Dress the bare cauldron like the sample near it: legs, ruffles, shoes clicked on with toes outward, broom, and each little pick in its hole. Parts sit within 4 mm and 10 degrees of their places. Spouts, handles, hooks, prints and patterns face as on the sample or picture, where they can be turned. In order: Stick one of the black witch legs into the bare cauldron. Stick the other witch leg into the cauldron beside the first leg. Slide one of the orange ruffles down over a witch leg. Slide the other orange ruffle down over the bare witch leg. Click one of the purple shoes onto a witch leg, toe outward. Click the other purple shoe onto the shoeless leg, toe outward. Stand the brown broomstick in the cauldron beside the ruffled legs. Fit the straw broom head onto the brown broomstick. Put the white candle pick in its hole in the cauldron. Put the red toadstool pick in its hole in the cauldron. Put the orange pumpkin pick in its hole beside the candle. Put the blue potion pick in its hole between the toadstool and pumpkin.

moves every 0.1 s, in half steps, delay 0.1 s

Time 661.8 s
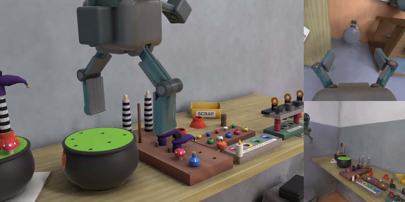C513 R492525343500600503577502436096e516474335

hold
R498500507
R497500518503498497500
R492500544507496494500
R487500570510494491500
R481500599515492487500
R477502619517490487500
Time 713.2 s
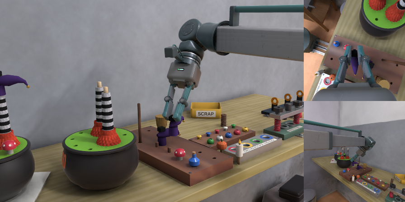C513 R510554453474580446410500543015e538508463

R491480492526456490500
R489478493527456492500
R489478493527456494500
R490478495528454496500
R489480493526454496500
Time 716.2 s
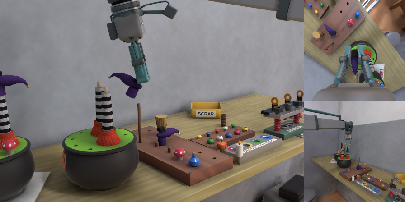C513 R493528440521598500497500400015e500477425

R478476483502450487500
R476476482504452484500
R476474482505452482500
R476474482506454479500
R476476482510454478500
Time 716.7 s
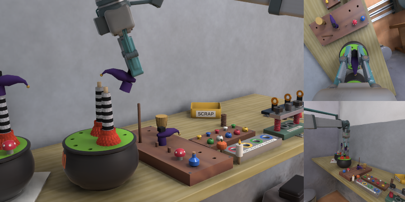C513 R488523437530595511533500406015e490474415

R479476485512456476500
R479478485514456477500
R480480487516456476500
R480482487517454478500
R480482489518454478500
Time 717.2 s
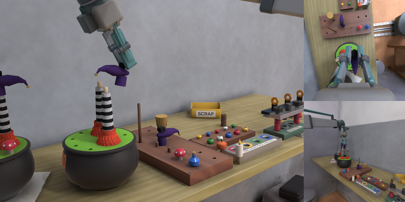C513 R484519434538589527558501418015e484473406

R482484489519456480500
R482484489522456481500
R485486490520454484500
R483488491516452489500
R483488491510450493500
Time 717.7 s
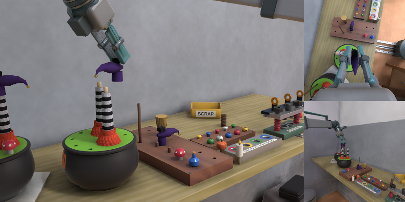C513 R480515432536577552582501442015e482476389

R483490491505450496500
R485492490502450499500
R488496493500464500500
R493498496500478500500
hold
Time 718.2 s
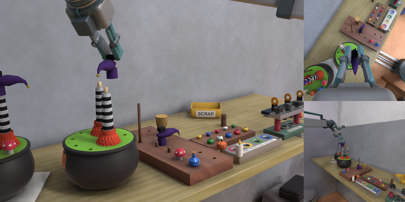C513 R477514430520575563595500470015e488476383

hold
hold
hold
R498500499501484502500
R493498496501468502500
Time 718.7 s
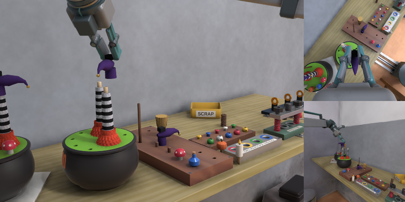C513 R477514430517575564596500474015e489476382

R490498495500456500500
R489500493500450500500
R490502495500448500500
R490504495500446500500
R493504496500446500500
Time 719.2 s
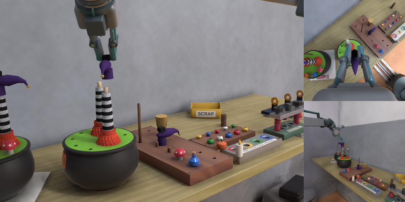C513 R475514429496575566600500506015e499476380

R493506496500448500500
R495506497501456502500
R498506499501466502500
R499504498501478502500
R499504498500488500500
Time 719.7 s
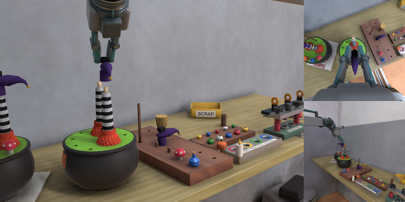C513 R474515428477575562594500533015e508478381

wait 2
R500500500
hold
R500500500
R501508502
R501516502
R501522502
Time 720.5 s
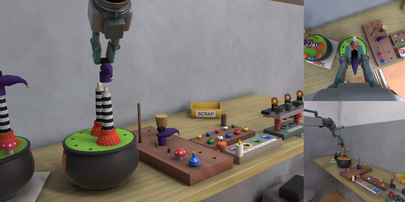C513 R474516428476575562593500536015e509479381

R501526502
R501528502
R499528502
R498526501
R498524501
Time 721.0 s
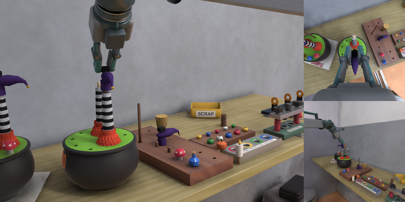C513 R474521429476575562593500535015e509483381

R500524500
R499528502
R497528505
R497528505
hold
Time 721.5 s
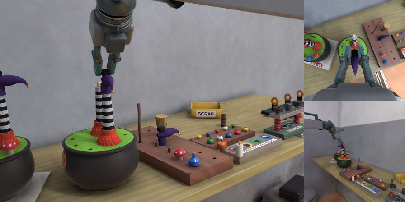C513 R474522428476574562593501536015e509484381

hold
R497518503
R499508502
R499496502
R500488500
R500486500
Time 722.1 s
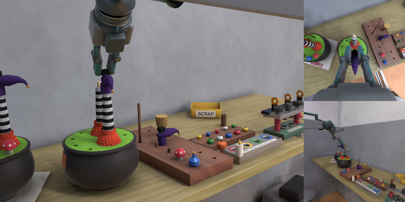C513 R474521428476575562593501536015e509483381

hold
R500492500
hold
hold
R500502500
R500506500
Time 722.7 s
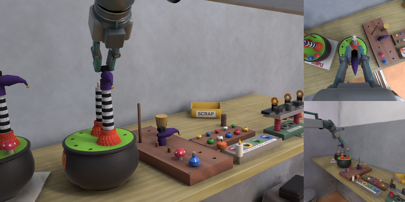C513 R474520428476575562593500536015e509482381

R500510500
R500510500500500500518
R500508500
hold
hold
